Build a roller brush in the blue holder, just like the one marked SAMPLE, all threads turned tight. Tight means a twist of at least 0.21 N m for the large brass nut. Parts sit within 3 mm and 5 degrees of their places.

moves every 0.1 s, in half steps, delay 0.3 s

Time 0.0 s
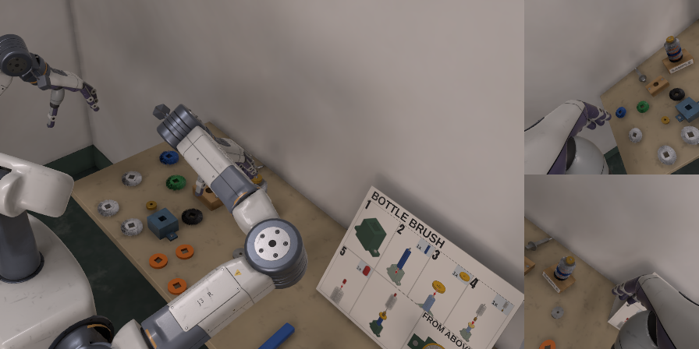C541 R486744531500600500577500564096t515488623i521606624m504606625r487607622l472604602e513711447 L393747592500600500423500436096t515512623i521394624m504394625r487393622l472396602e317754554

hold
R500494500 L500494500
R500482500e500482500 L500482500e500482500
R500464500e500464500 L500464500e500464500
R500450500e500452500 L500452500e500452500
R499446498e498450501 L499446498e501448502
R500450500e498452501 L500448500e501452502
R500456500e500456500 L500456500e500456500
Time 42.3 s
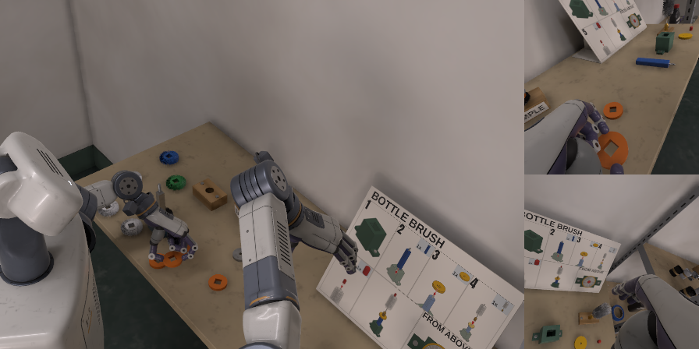C541 R530727458500600500599500512096t515488623i521606624m504606625r487607622l472604602e507694372 L455814538503591458400500493026t516482607i516426608m506456566r490459558l479459553e358778519

L477434585500494500500
L477440585498494501500
L478448582r499499499
L479462575501496502500
L483486556
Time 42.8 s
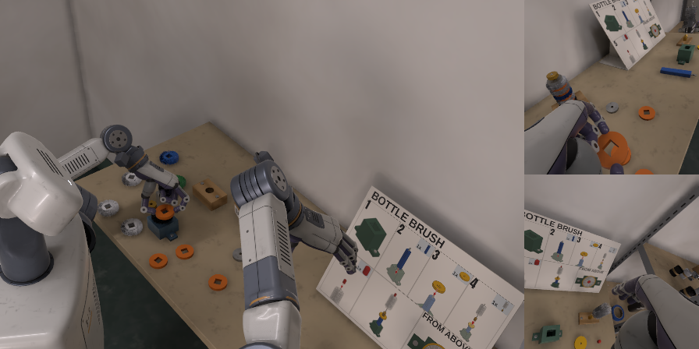C541 R530727458500600500599500512096t515488623i521606624m504606625r487607622l472604602e507694372 L449795559506591458401501487026t516482607i516426608m506455563r490459557l478459551e359771530

L490508535
L495512518
L498506505500498500500
L500502500
hold
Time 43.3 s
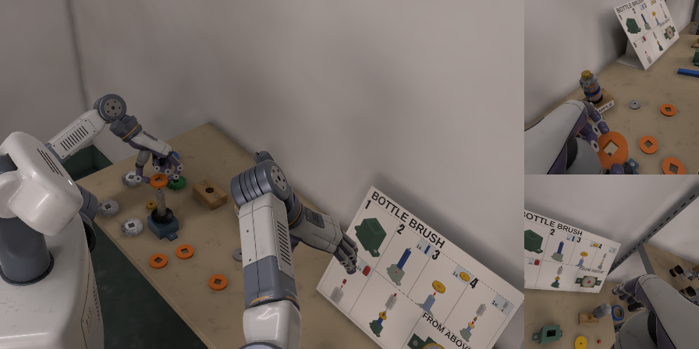C541 R530727458500600500599500512096t515488623i521606624m504606625r487607622l472604602e507694372 L444789577507591458401500484026t516482607i516426608m506455562r490458556l478459551e363767539

L500502500
L502512499
L502526499500502500500
L500534500
L501534502
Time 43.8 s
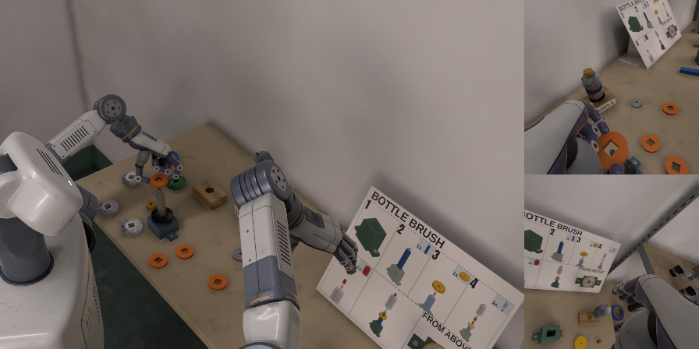C541 R530727458500600500599500512096t515488623i521606624m504606625r487607622l472604602e507694372 L444789577507591458401500484026t516482607i516426608m506455562r490458556l478459551e363767538

L500530500
L500528500
L500534500
L500544500
L500554500
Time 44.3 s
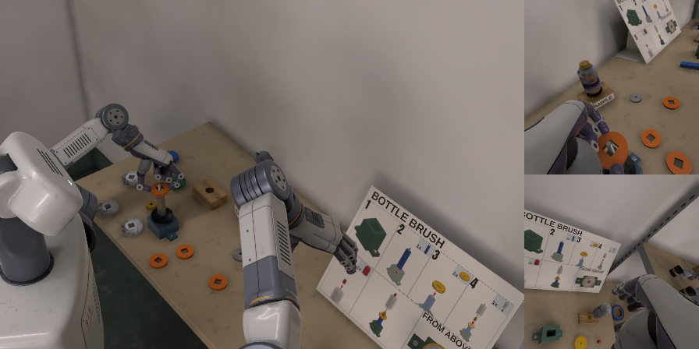C541 R530727458500600500599500512096t515488623i521606624m504606625r487607622l472604602e507694372 L444797577507591458401500484026t516482607i516426608m506455562r490458556l478459551e363770537

L500562500
L500558500
L500548500
L500530500
L500516500t500496499i501505499r500499500
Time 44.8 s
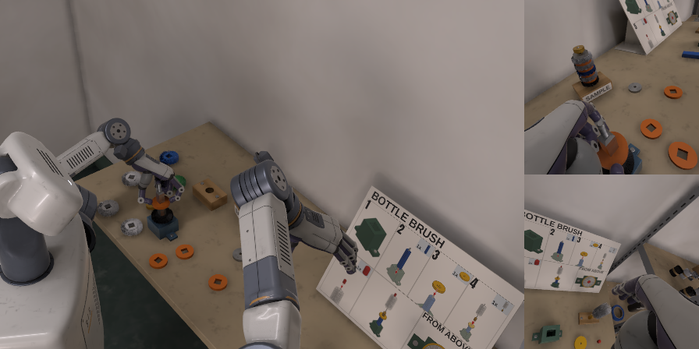C541 R530727458500600500599500512096t515488623i521606624m504606625r487607622l472604602e507694372 L444809577507590458401500484026t516482607i516426608m506455562r490458556l478459551e364773534

L500504500t500499500i500502500r500499500
L500498500t499501500i500499500r500501500
Lt499503501i499497500r500501500
Lt499504502i499496500
Li500497500
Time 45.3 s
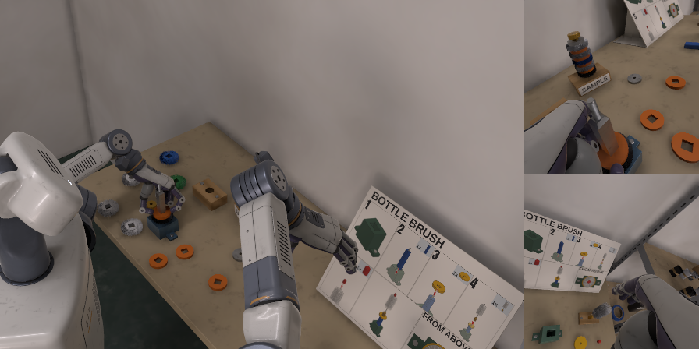C541 R530727458500600500599500512096t515488623i521606624m504606625r487607622l472604602e507694372 L444816577507591458401500484027t516482607i516425608m506455562r490457556l478459551e366775533

Lt500501500i500498501m500501503r500501502l500501501
L500498500m500501506r500501504l501503503
L499484503l501502505
L493470510m500500506r500501506
L468472521500494500500m500500506l500500502
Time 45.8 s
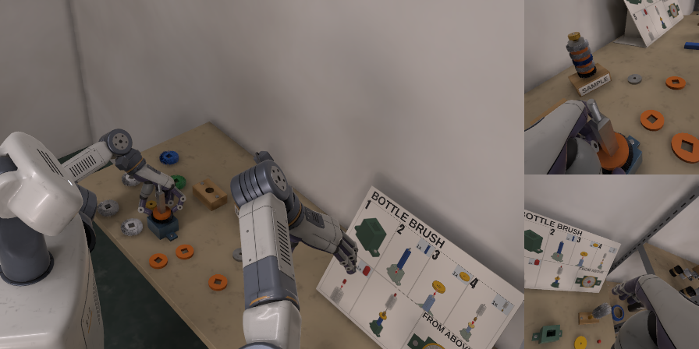C541 R530727458500600500599500512096t515488623i521606624m504606625r487607622l472604602e507694372 L444816577507591458401500484033t515486609i516421608m506456563r490459557l478459551e366775533

L438484532500488500500t499503504i499497505m500500505r500500504l500500502
L413502541500480500500m500500503r500500502e468488477
L402514546500474500500r500500502l500500502
L399524548500472500500t500501502m500500501
L400528547500470500500l501500502
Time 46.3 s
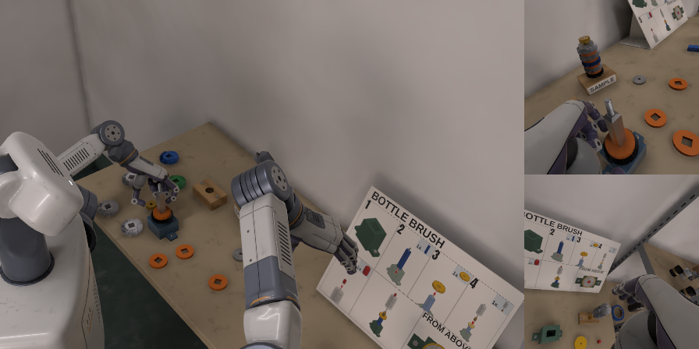C541 R530727458500600500599500512096t515488623i521606624m504606625r487607622l472604602e507694372 L436811582509591459402500479035t515487610i515419612m506457573r490460564l478461557e361773532

L408530544501470502500
L415532540501472502500
L434532529501480502500
L455528518500488500500
L477518508
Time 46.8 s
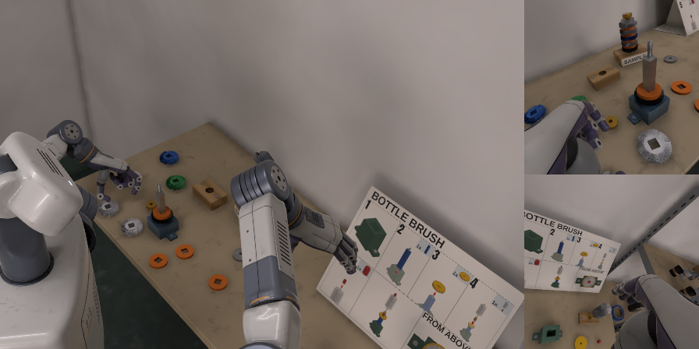C541 R530727458500600500599500512096t515488623i521606624m504606625r487607622l472604602e507694372 L413817594519591462410500456037t515489613i515418614m506457574r490460566l479461559e357772526

hold
L500500500501500502500
hold
L502502499
L506512493
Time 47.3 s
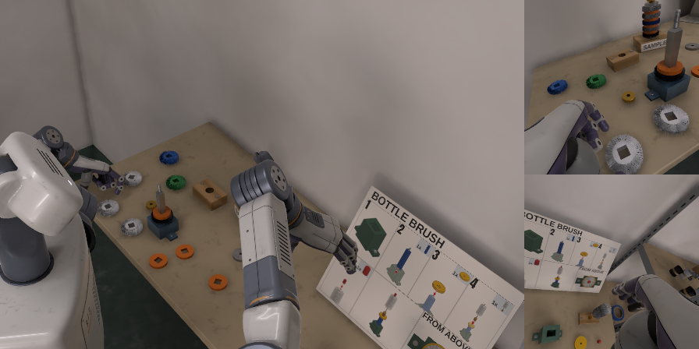C541 R530727458500600500599500512096t515488623i521606624m504606625r487607622l472604602e507694372 L402822598523590464415500447037t515489613i515418614m506457574r490460566l479461559e357773525

L509520485
L511526484
L508528488
L504524494
L501516497t501496495i501506494
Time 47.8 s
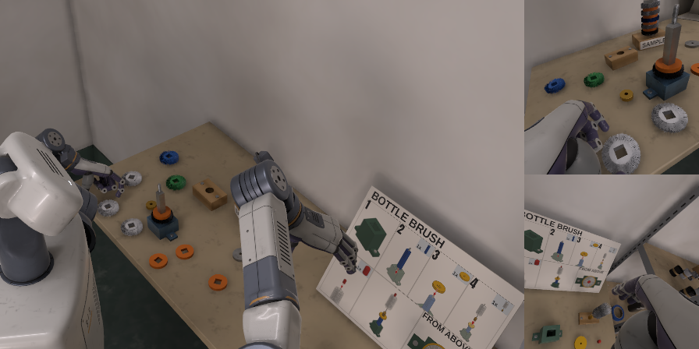C541 R530727458500600500599500512096t515488623i521606624m504606625r487607622l472604602e507694372 L404825596522591464415500447037t515489613i515418614m506457574r490460566l479461559e357775523

L500508500t502488493i502512494
L500504500t502488494i502511495
Lt499499502i500500502
Lt498498503i500503502m500500497r500499498l500500498
L500500500t498495502i500507500r500500497
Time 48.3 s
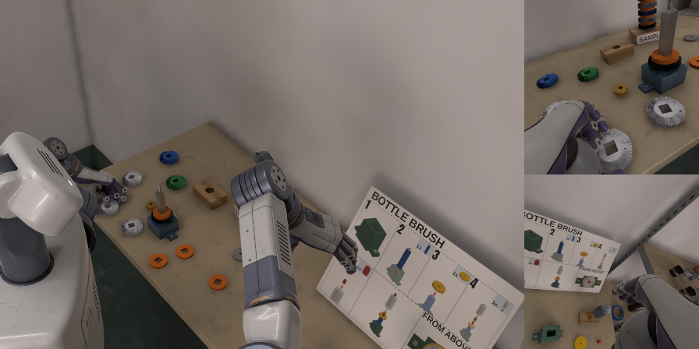C541 R530727458500600500599500512096t515488623i521606624m504606625r487607622l472604602e507694372 L404830595522591464415500447032t516485609i516421610m506457574r490460566l479461559e358776523

Li501507499m500500497l501500497
L500500500t500493499i501507498m500500497r500500497
L500490500m500500497r500500497l501499497
L502474499m500500497
L507452497m500500497r500500497l500500498
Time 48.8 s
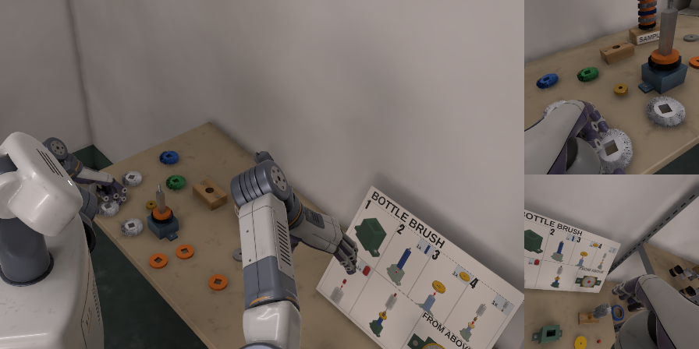C541 R530727458500600500599500512096t515488623i521606624m504606625r487607622l472604602e507694372 L404830595522591464415500447032t515486611i515421612m506456571r490460563l479461557e358776523

L515436493500498500500m500500497l500500498
L529424487
L544416480500498500500m500500497r500499498l500499498e487490490
L557418475500498500500e499502492
L562422472e502502499
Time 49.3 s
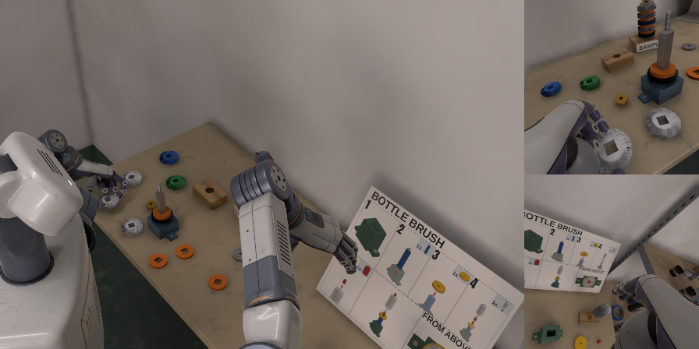C541 R530727458500600500599500512096t515488623i521606624m504606625r487607622l472604602e507694372 L406821594522591465416500446032t515486611i515421611m506456567r490460559l479460554e355774522

L568426470499498498500m500499499r500499499l500499499
L573430467
L577436466500498500500
L579442467500498500500m500499499r499499499
L577454467
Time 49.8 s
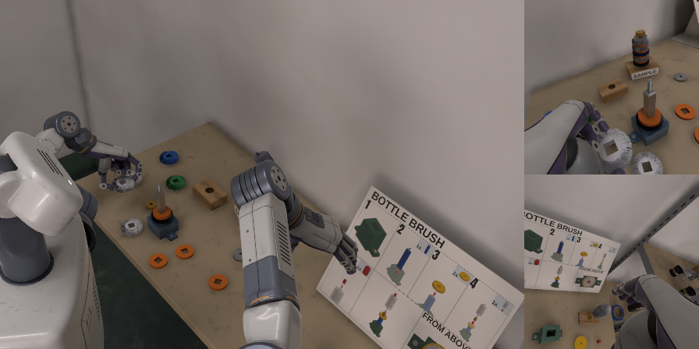C541 R530727458500600500599500512096t515488623i521606624m504606625r487607622l472604602e507694372 L420800588523591465417500445032t515486611i515421611m506456564r490459557l479459552e354773521

L569470469499498498500
L551494477
L531510486
L515512493
hold
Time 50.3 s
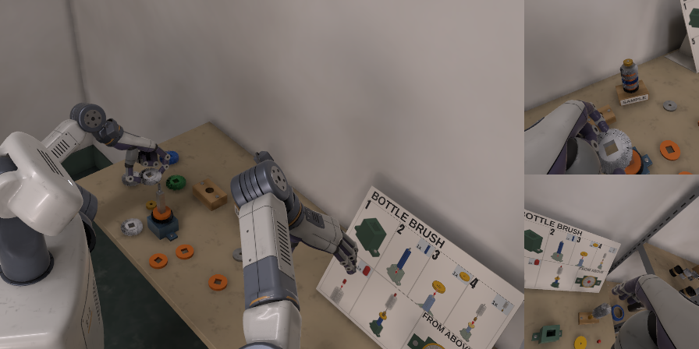C541 R530727458500600500599500512096t515488623i521606624m504606625r487607622l472604602e507694372 L440786579523591466418500443033t515486611i515421611m506455562r490458556l478459551e356771526

hold
hold
L498512501
L498526501500502500500
L498534501
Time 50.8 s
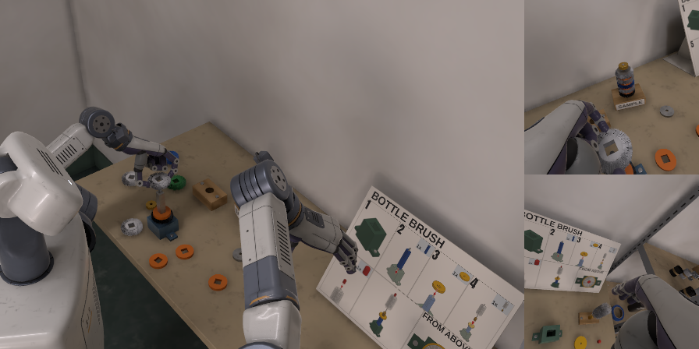C541 R530727458500600500599500512096t515488623i521606624m504606625r487607622l472604602e507694372 L444788577524591466418500443033t515486611i515421611m506455562r490458556l478459551e357772527

L499534503
L500530500
L500526500
L500532500
L500540500
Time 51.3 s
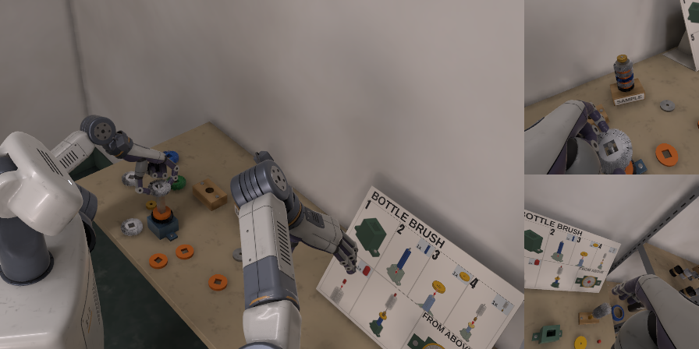C541 R530727458500600500599500512096t515488623i521606624m504606625r487607622l472604602e507694372 L444796577524591465417500444033t515486611i515421611m506455562r490458556l478459551e358775524

L500550500
L500554500
L500550500
L500542500
L500526500
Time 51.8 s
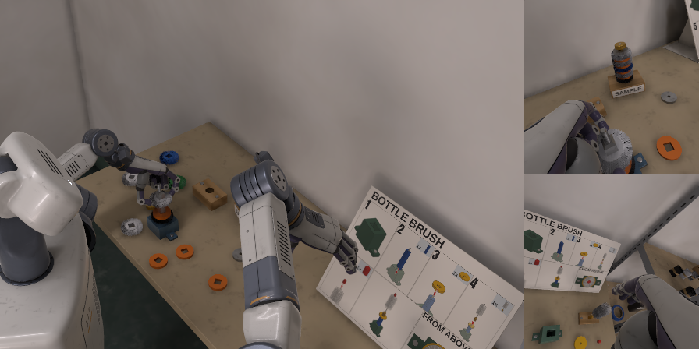C541 R530727458500600500599500512096t515488623i521606624m504606625r487607622l472604602e507694372 L444805577524591465417500444033t515486611i515421611m506455562r490458556l478459551e359777522

L500514500t501495499i501504499r500499499
Lt500498500i500502500r500499500
Lt500501502i500499502r500501500
L500498500t500502504i500498505r500501500
Lt500502503
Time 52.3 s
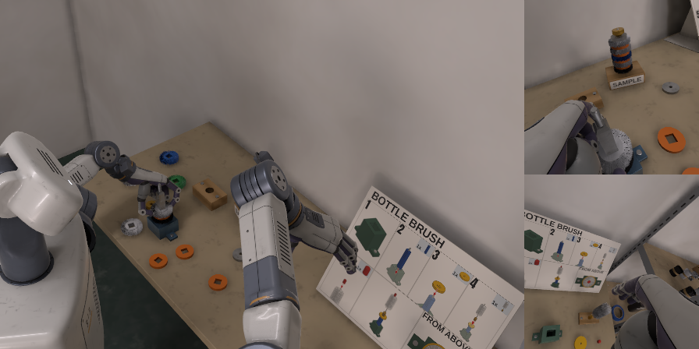C541 R530727458500600500599500512096t515488623i521606624m504606625r487607622l472604602e507694372 L444813577524591465417500444033t515486611i516421611m506455562r490457556l478459551e360780520

Lt499501502
Lt500501501i500499501m500501503r500501502l500501501
L498498501t500502501i500498501m500501506r500501504l501503503
L497484503i499498500l500502505
L495468504t500498496i500503493m500501509r500500508l501501507
L499446503500504500500t500497498i500501500r500500506
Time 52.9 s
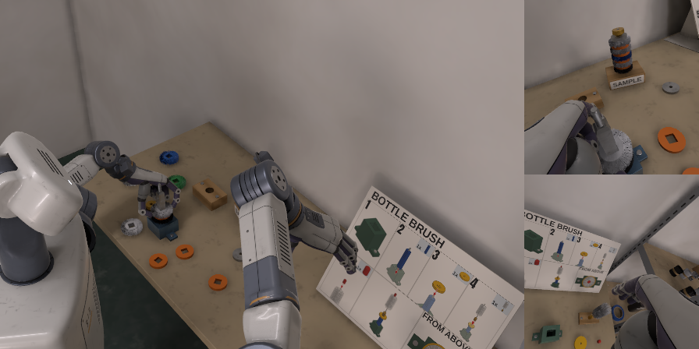C541 R530727458500600500599500512096t515488623i521606624m504606625r487607622l472604602e507694372 L444813577524591466417500444037t515489615i516418616m506455564r490459557l478459552e360780520

L502428499500508500500t500495498i500504500m500500503r500500503l501500502
L511414491500514500500t500498497i500500499m500500502r500500502l500500501
L525416478498522501500t500499500i500503497m500499500r500501500
L546446455498526501500t500497500i501504497m500500497r500500498l500499498
L564480438498526501500t500501498i500500496m500500501r500500501l500500501
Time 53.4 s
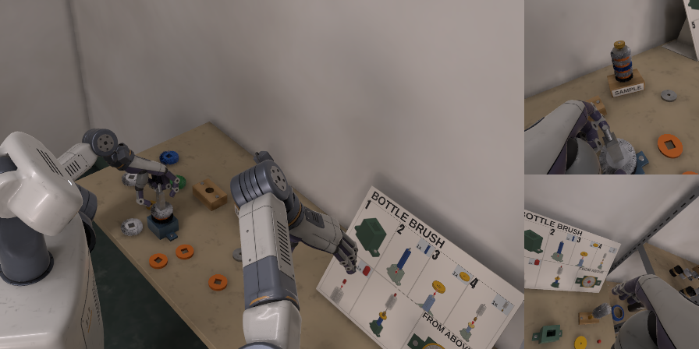C541 R530727458500600500599500512096t515488623i521606624m504606625r487607622l472604602e507694372 L444800578522591465415500447033t515486613i515420615m506456573r490460565l479461559e359775525

L571512429500524500500t500501499i500499500m500500501r500500501l500500501e519500522
L571528429500524500500t500498499i500501500m500501500r500500499l501500500
L570540431499524498500t500501500i500499500m500500501r500500501l501500500
L569544434499524498500t500498500i500503498m500500499r500500499l500500499
L566548433499526498500t501496499i501504498m500500497r500500497l500500498
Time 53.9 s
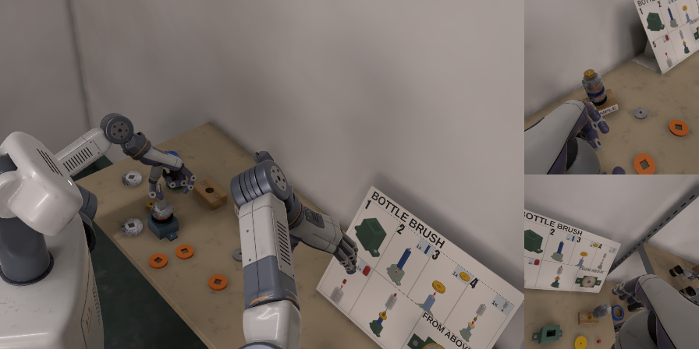C541 R530727458500600500599500512096t515488623i521606624m504606625r487607622l472604602e507694372 L457793563513591461406499467032t515486611i515421611m506456574r490460566l478461560e363773533

L565552434500524500500t501495499i501505498r500500497
L561556435500524500500t500502499i500497500m500500502r500500502l500500501
L556562440500524500500t500504498r500500502
L544568447499524498500i499495500r500500502
L531570457499524498500r500500501
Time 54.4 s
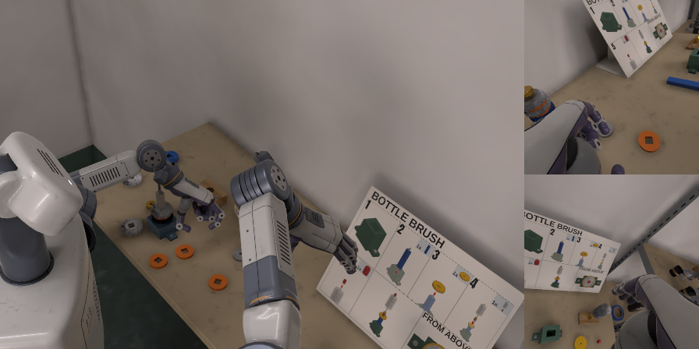C541 R530727458500600500599500512096t515488623i521606624m504606625r487607622l472604602e507694372 L473804547505591458401499487025t516481610i516426609m506457571r490460563l479461557e371776538

L516560473500516500500
L504548485500508500500
L499528494
hold
hold
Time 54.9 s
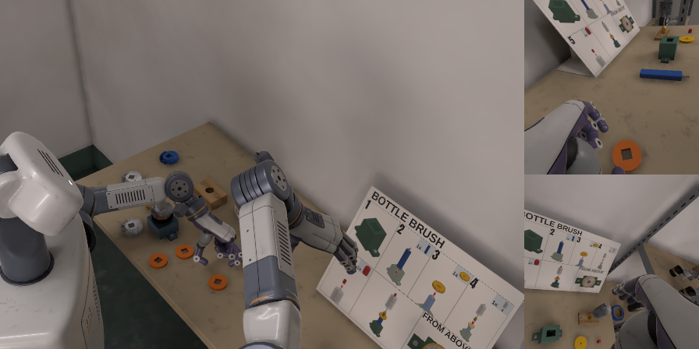C541 R530727458500600500599500512096t515488623i521606624m504606625r487607622l472604602e507694372 L483822534496591458400499508031t516485608i516421609m506456574r490460566l478461559e382781540

hold
L500510491
L499520483
L498526481502502499500
L498528486
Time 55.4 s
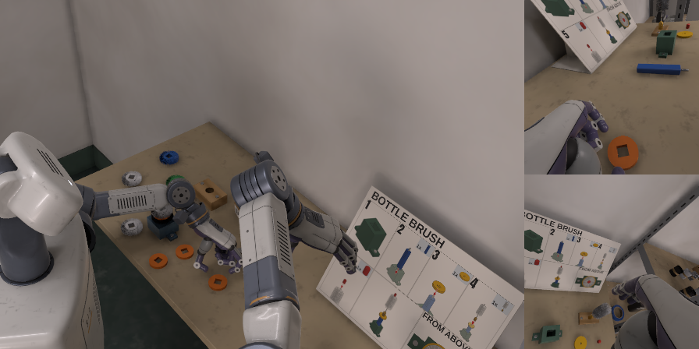C541 R530727458500600500599500512096t515488623i521606624m504606625r487607622l472604602e507694372 L483825533496591458400499509032t516485608i516421609m506456574r490460566l478461559e382781539

L499524492
L499516498t501496498i501506499
L500508500t502489498i502512499
hold
Lt499498499i500501499
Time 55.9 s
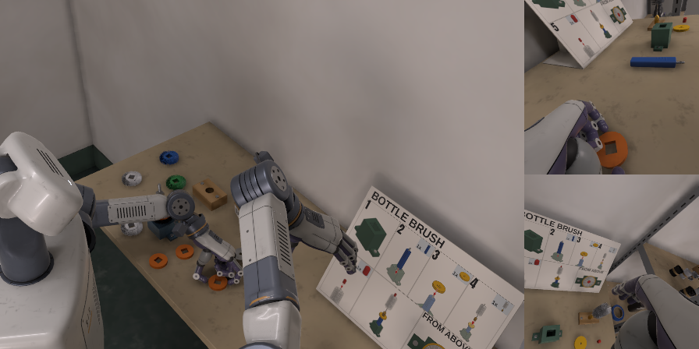C541 R530727458500600500599500512096t515488623i521606624m504606625r487607622l472604602e507694372 L483831530496591458400500510031t516485608i516422609m506456574r490460566l478461559e381783537

L499504498t499496498i500503498m500500498r500499499l501500499
L499504498498500501500t499494498i500505497m500500497r500500497l501500497
Lt500493499i501506498m500500497
Lm500500497r500500497
L500500500m500500497r500500497l501500498
L500488500m500500497l501499498
